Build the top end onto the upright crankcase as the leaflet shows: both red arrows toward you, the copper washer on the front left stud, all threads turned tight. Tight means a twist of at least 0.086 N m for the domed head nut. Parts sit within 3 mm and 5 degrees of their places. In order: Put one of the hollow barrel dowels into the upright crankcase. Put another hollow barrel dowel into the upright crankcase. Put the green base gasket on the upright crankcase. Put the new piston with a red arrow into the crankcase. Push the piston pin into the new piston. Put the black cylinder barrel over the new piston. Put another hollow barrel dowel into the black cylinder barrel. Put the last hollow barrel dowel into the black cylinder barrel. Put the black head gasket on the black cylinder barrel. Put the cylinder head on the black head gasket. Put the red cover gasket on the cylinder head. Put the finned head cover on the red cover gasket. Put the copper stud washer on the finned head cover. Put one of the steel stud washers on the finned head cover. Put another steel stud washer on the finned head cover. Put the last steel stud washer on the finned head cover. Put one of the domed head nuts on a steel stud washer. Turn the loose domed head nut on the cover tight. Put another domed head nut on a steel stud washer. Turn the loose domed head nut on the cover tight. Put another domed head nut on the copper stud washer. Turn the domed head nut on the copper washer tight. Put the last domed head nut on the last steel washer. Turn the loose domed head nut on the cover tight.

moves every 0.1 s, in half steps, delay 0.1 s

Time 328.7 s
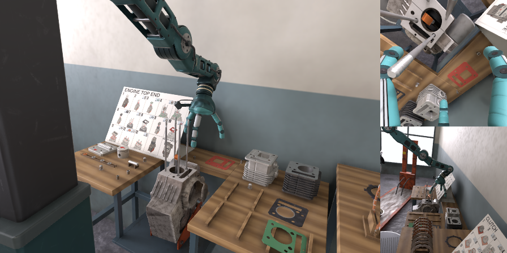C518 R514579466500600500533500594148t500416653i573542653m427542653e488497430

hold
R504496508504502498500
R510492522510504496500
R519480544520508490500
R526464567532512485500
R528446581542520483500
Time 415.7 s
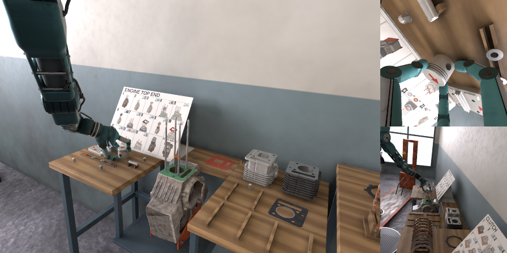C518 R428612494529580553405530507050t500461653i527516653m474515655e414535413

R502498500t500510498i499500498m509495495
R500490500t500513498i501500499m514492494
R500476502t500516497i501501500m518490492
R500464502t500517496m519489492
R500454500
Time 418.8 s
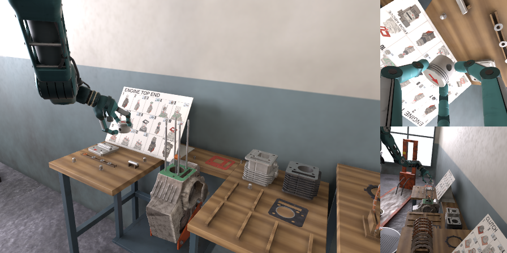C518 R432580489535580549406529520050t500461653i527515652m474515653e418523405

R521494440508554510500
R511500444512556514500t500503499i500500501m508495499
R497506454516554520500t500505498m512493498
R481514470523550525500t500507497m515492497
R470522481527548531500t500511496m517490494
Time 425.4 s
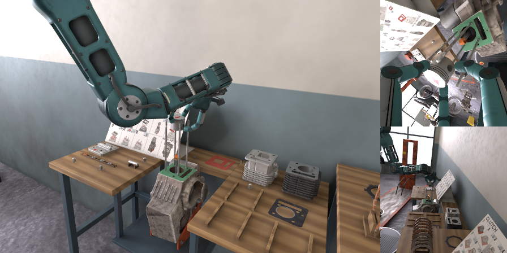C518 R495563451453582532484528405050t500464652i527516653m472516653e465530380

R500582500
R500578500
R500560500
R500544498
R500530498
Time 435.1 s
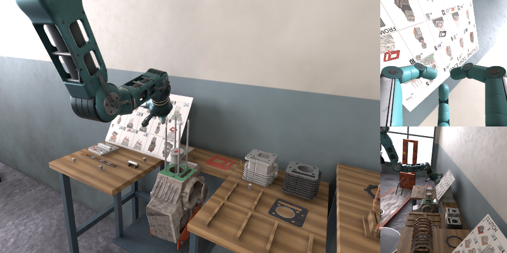C518 R466564497473538589455414523026t500479637i519511636m482511636e447532389

R449562475491448460500
R455564473489448460500
R459566471489448460500
R465564469489446460500
R469564467489446462500
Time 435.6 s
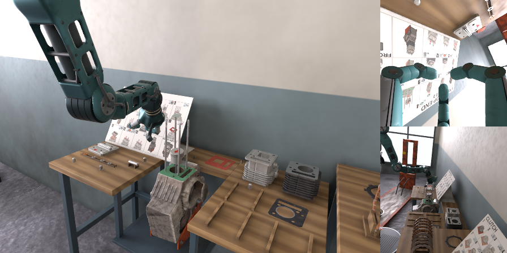C518 R453581490453558566421438499026t500479637i519511636m482511636e445532389

R475564465489448462500
R479564464489448462500
R485562464489450462500
R491554468491454466500
R495542474491462472500
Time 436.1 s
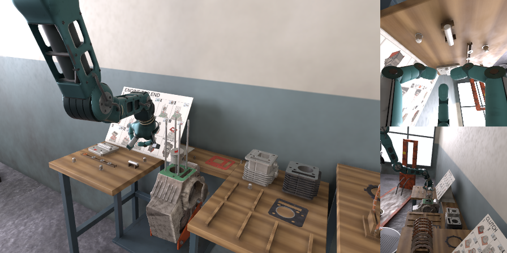C518 R446599480453580536413465464026t500479637i519511636m482511636e443532390

R498528482494474480500
R500514490498484488500
R500506494
hold
hold
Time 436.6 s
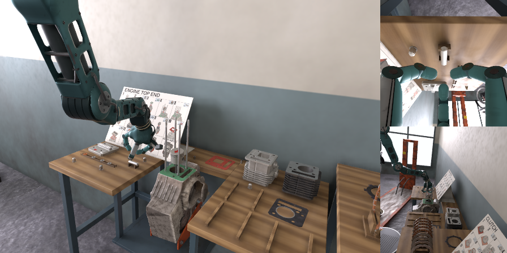C518 R446606475460589523419477446026t500479637i519511636m482511636e442532391

hold
R500510500
R500522500
R500534500
R500542500500502502500
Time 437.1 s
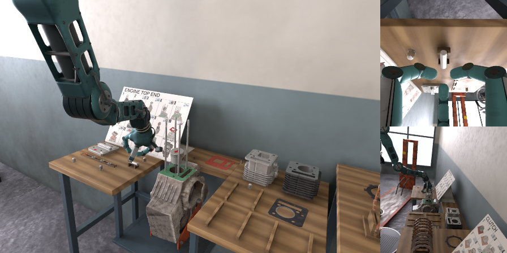C518 R446609475459588523419477447026t500479637i519511636m482511636e442532391

R500540500
R502532502
R500524500
R500514500
R500508498m500500501
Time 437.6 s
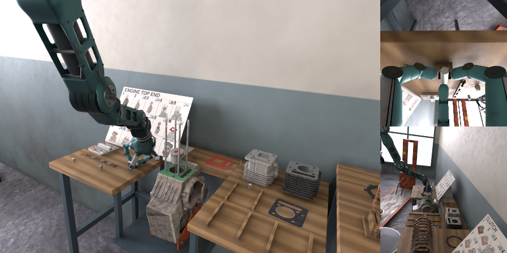C518 R446617476459588524418476447026t500479637i519511636m481511635e443529397

R500508496
Ri500500501m500500502
hold
Rt500503500i498499500m501499502
Rt500505500i495497500m503498502
hold
Rt500504500i495497500
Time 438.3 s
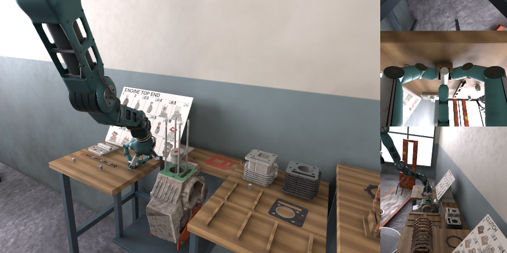C518 R446617476459588525418476447024t500481637i517510637m481511635e443529397

Rt500504500i495497499m503498501
Rt500504500i499500499m504498501
Rt500501500
Rt500499500
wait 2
Rt500501499i498499499m500500501
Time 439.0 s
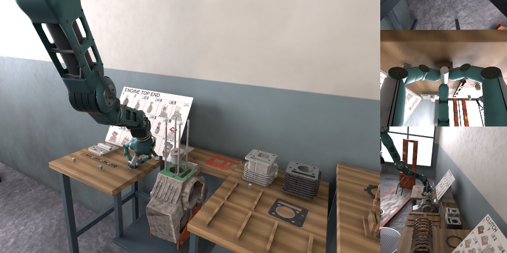C518 R446617476459588525418476447019t500485637i515509637m482510636e443529397

Rt500503498i496497497m503498499
Rt500505497i493496495m506497497
Rt500505497i492496495m507496497
hold
Rm505497500
Rm502499502
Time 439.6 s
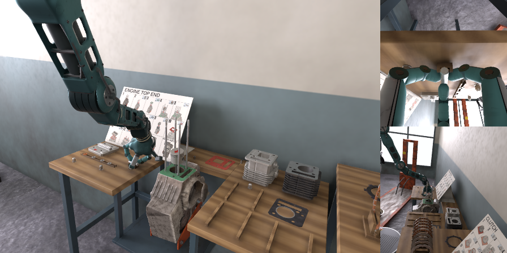C518 R446617476459588524418476447013t500487636i514508636m486508632e443529397

R500504498
R500502498
R500498498
R500496498
R500494498
R500494498i494496496m498501503
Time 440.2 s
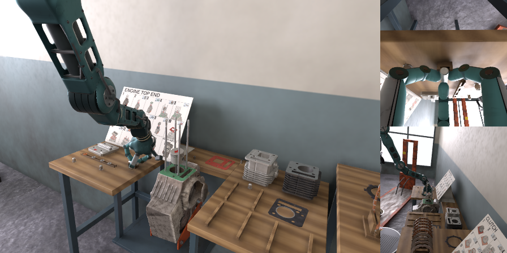C518 R446616476459588524418476447012t500487636i514508636m487507633e443530396

Rt500503498i496496496m497502503
Ri496496496
Ri496496496
Ri496496497m500500499
R500498500t500504497i494495496m503498498
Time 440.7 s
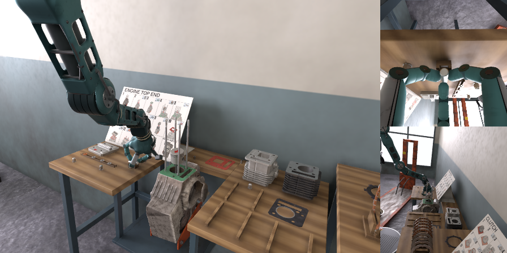C518 R446616475459588524418476447014t500487636i514508636m485509636e443530395

R500490500t500508494i489492491m509495494
R500482500t500513490i483489485m514492490
R500470500i483489485m511494492
R500462500t500514490i482488485m506497498
R500464498i482487485m501500504
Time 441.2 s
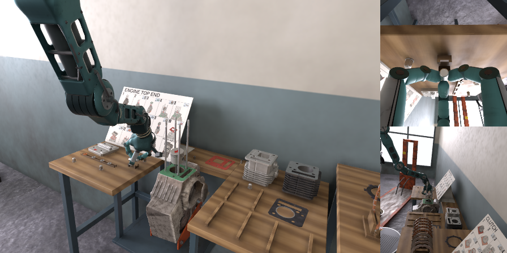C518 R446612476459588524418476447006t500488635i513507635m494503628e442531393

R500474498t500514489i482487484m498501506
R500486498i482486483m497502506
Ri483486484m496502507
Rt501513489i484486484m495503507
Rt501512489i485486484m495503507
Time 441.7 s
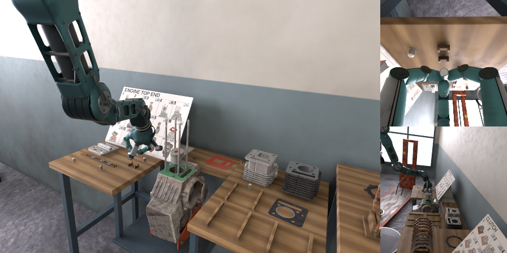C518 R446606475459588524418476447005t500488636i513507636m495503628e442532391

Ri483490485m495503508
Rm489507504
Rm489506503
Rm484509509
Rm483510508
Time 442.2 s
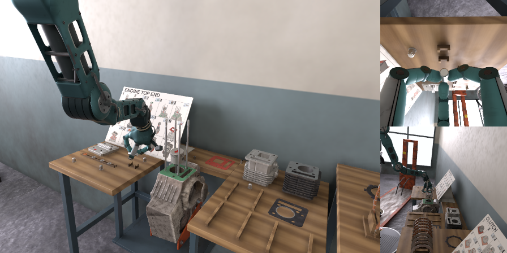C518 R446606475459588524418476447013t500488635i513507636m484509635e442532391

Rt500512491m483510507
Rm482511505
Rm481511503
Rm481511501
Rm482510500
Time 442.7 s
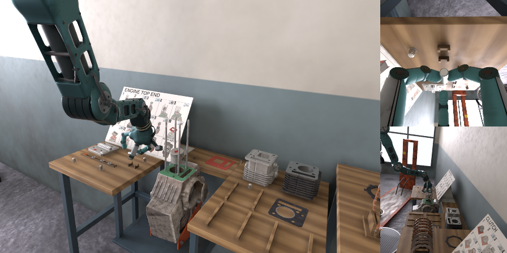C518 R446606475459588524418476447033t500488635i512507636m458524646e442532391

hold
hold
hold
R502486502
R504466504
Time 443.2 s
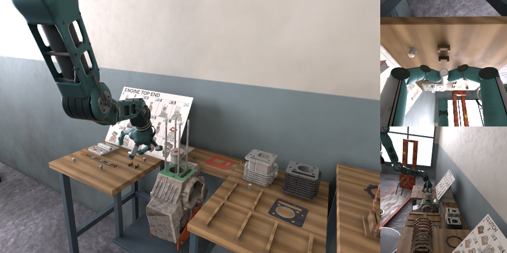C518 R446606475459588524418476447047t500488635i512507635m441534646e442532391

R504434502
R504406498498500500500
R502384492
R502372484498498500500
R500366482500496502500
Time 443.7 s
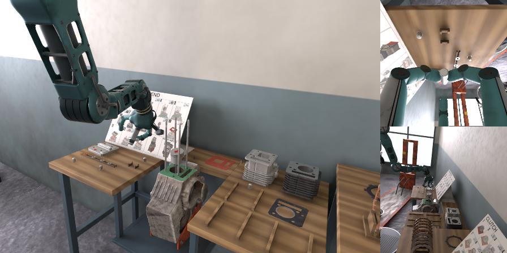C518 R447587475459588524418476448047t500488635i512507635m440534646e441533388

R500364480
R501364478498496502500
R503368470
R503384454498494504500
R506404434498492506500
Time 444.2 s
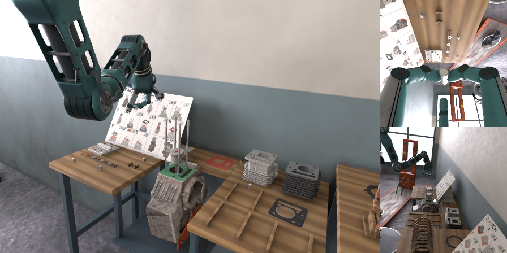C518 R447553469458588523419476446047t500488635i512507635m440534646e443531392

R514432410502490506500
R518458396504488504500
R516498396502488504500
R510534408498490504500
R502574430494492506500
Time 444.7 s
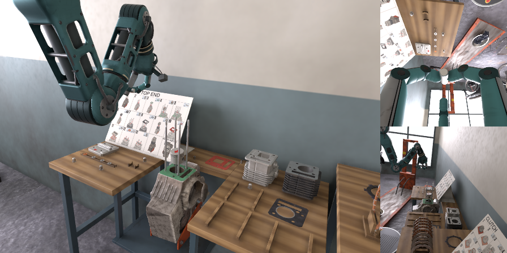C518 R450538447454586521425475439047t500488635i512507635m440534646e446534385

R497602450490494506500
R497624466490496504500
R499632476494498502500
R502634482498498500500
R502632484500498500500
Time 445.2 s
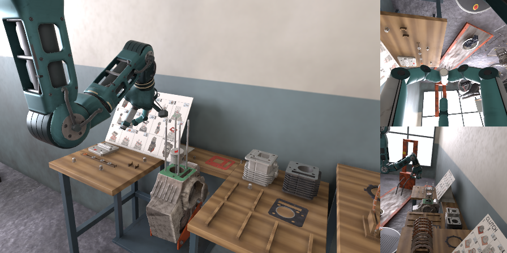C518 R450564434449585513430467437047t500488635i512507635m440534646e437538363

R502626484
R500614484
R500586486
R498554488
R500526494
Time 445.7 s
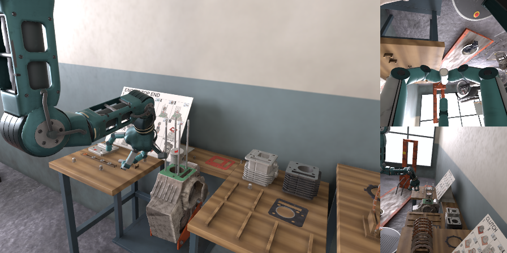C518 R450594429448585512431467436047t500488635i512507635m440534646e432538355

R500508498
hold
R500498500
hold
B502500493
B506500482
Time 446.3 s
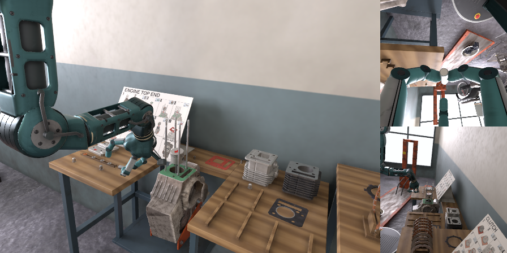C518 R450597429449585513430468436047t500488635i512507635m440534646e431538355

B510500468
B514499455
R504500500 B518499444
R504500500 B521499435
B523499429
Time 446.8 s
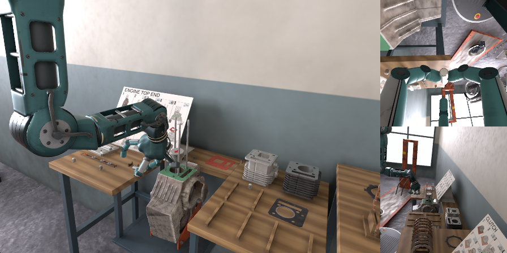C518 R464597428451585519423468445047t500488635i512507635m440534646e437538357

B524498423
B525498421
B525498422
B524498424
B523498429
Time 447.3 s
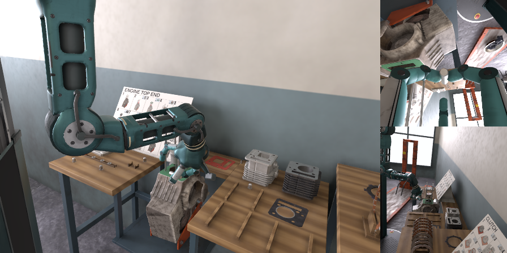C518 R495597420458585532411467468047t500488635i512507635m440534646e449538359

B521498436
B518499445
B514499456
B510499467
B506499480
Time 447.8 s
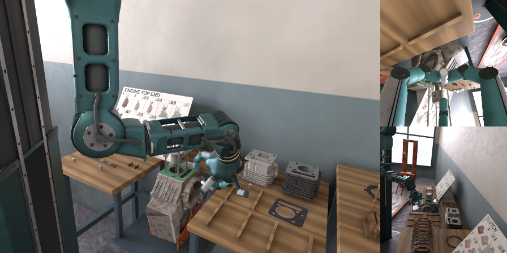C518 R518597407466585540406467489047t500488635i512507635m440534646e459538358

hold
R496500502
hold
hold
hold
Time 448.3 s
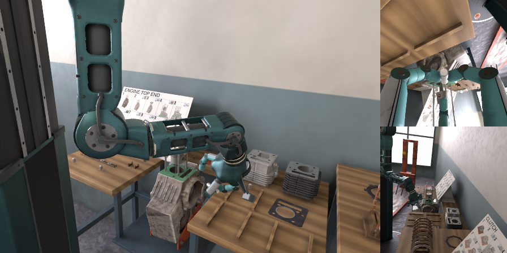C518 R520597405467585542406467492047t500488635i512507635m440534646e461538358

R502498514500494500500
R505496532500486502500
R505492560500476502500
R504490584500466502500
R498486604500460504500
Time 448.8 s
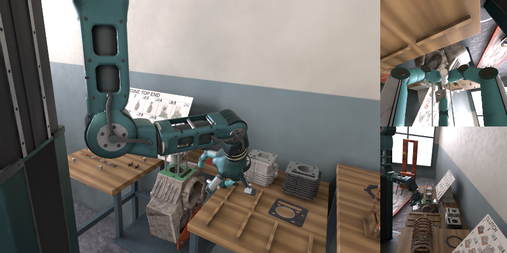C518 R521597412463585538407467483047t500488635i512507635m440534646e466538360

R489486614500458504500
R476490607500462504500
R466496589500470504500
R459502563502482502500
R457510543502492500500
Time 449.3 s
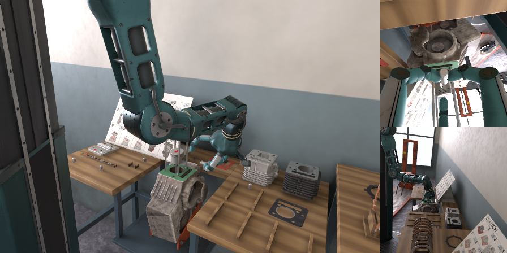C518 R516594438449583522419463454047t500488635i512507635m440534646e482536373

R461514527
R466514521
R476512513500500500500
R484508508
R492504504
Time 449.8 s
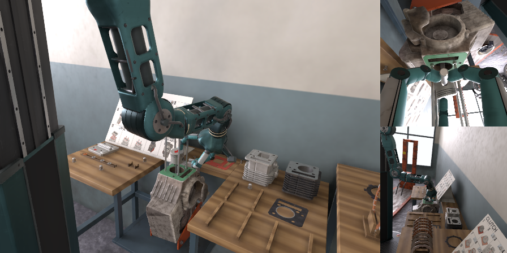C518 R507597445449583521421464450047t500488635i512507635m440534646e480536375

hold
hold
R498500500
R494500502
R488498506
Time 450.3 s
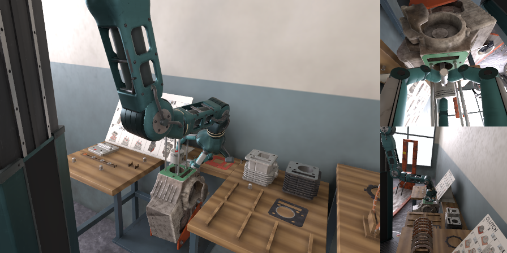C518 R506598446448583521421463450047t500488635i512507635m440535646e480536375

R486498508500502500500
R486498508
R488500506
R488500506
R488500506
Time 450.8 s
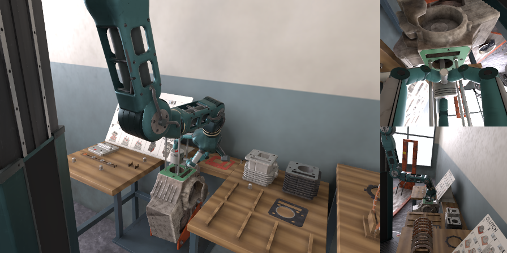C518 R502598448449583521421464451047t500488635i512507635m440535646e478536375

R488498506
R488498506
R488500506
R490500506
R492500506
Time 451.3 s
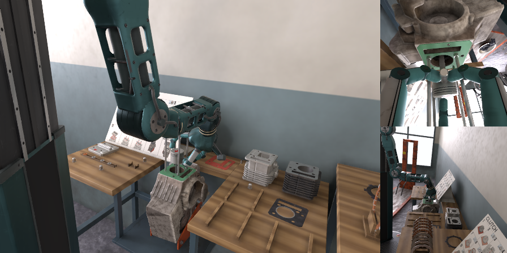C518 R499598449449583521421464451047t500488635i512507635m440535646e477536375

hold
R498500502
hold
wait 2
Rt500506496i491495494m497502501
Rt500499500i499500500m501500500
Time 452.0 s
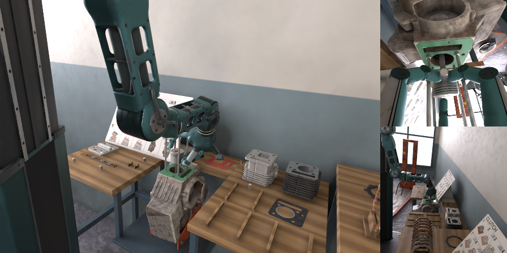C518 R498598450449583521421463451047t500488635i512507635m440535646e477536375

Ri501500500m500500499
Rt500499500m500500499
Rt500499499i501500499m498501499
Rt500498499i501501499m497502500
Rt500485501i511507500m496502503
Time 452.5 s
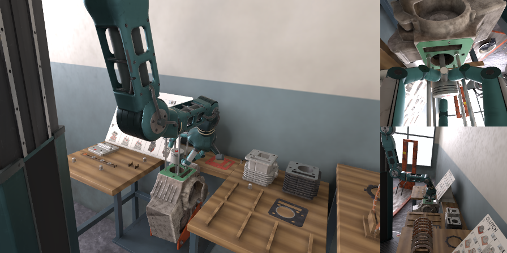C518 R498598450449583521421464451052t500485636i515508636m438536645e477536375

Rt500476509i525514512m495503505
Rt500472516i526515516m493504505
Rt500476514i521512513m492505504
Rt500480507i516509506
Rt500483502i515509502m498501502
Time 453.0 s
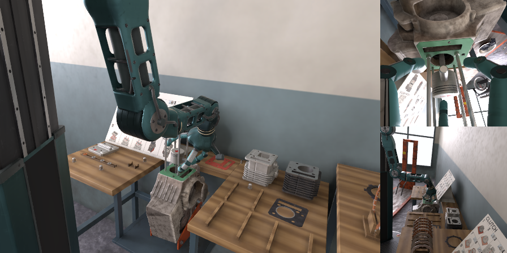C518 R498598450449583521421464451106t500451652i543525652m427542651e477536375

Rt500484500i514508500
Rm501499501
R502500498
hold
R504500498t500499500
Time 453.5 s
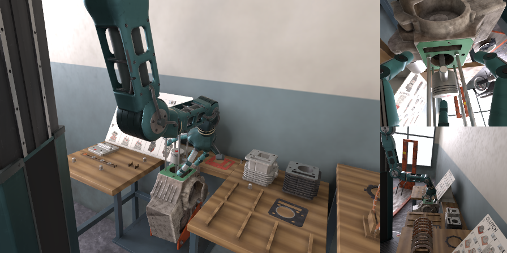C518 R499598450449583521421464451131t500432653i559534652m426543653e477536375

R508500496
R512500492
R518500490
R524500487
R526498485
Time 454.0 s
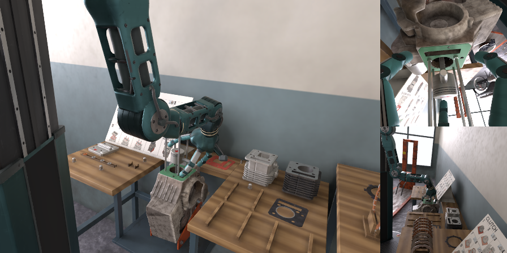C518 R502598448449583521421464451131t500432653i559534652m426542653e478536375

R522500486
R516500490m501499500
R510500496m502499500
Rm503498500
Rm503498500
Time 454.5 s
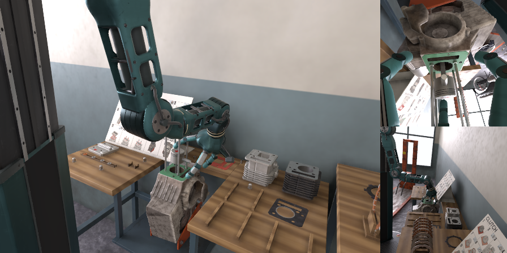C518 R506598446449583521421463451130t500432653i559534652m428541653e479536375

Rm504498500
Rm504498500
hold
hold
R502502496500500498500
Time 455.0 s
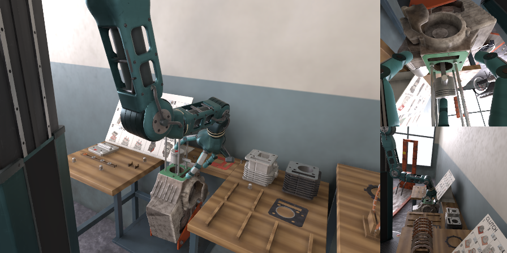C518 R506598446449583521421463451126t500432653i559534652m433539653e479536375

R508502492500502496500m502499500
R516504486498504494500
R524506481496506492500
R529508475494506490500m504498501
R531510473494506488500m506496502
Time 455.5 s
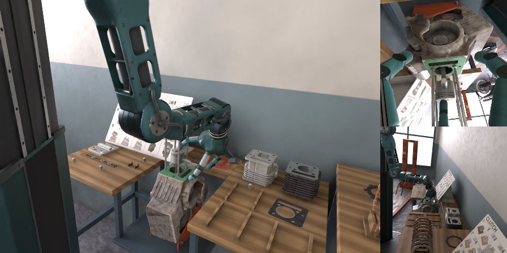C518 R510598443453585522418466454129t500432653i559534652m429541651e479536373

R533514471494506486500m509495503
R533514469492506486500m512493504
R533516469492508486500m517490505
R529516471492508488500m520489506
R524510481494506488500m509495503
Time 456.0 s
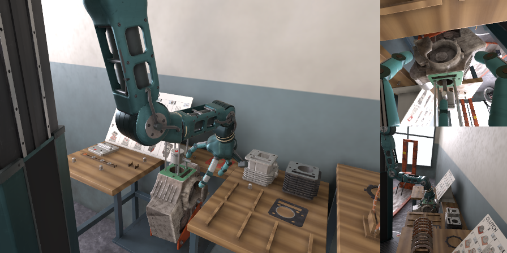C518 R518601436463590521412473461125t500432653i559534652m435538652e478536371

R518504486m502499501
R508506490496500494500m502499501
Rm499501500
Rm500500499
Rm501499499
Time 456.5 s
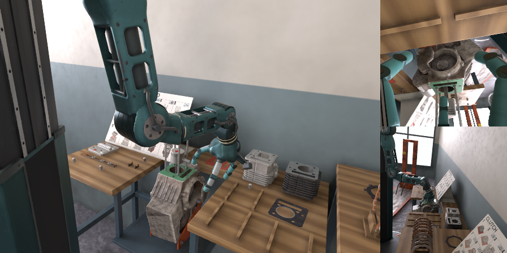C518 R522602433468593519410476463123t500432653i559534652m437536653e477537370

Rm502499499
R496500502m503498500
R490500506m502499500
R484500510
R480498512
R478498512
